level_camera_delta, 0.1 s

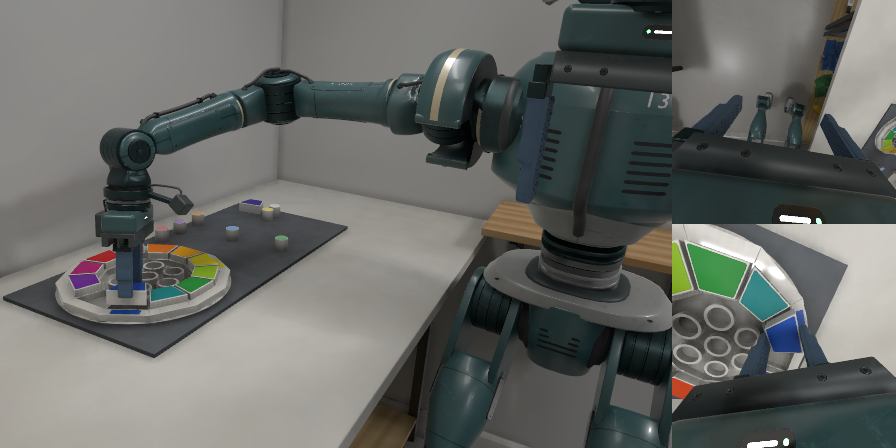R -294 378 747, 1 99 -14, 8 -14 -99, 41. L 198 88 343, 0 100 0, -85 0 52, 110. Base. Camera 1215, 2 32 95, 100 -7 0

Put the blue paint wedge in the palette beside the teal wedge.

R500504502501501501491 B500500500
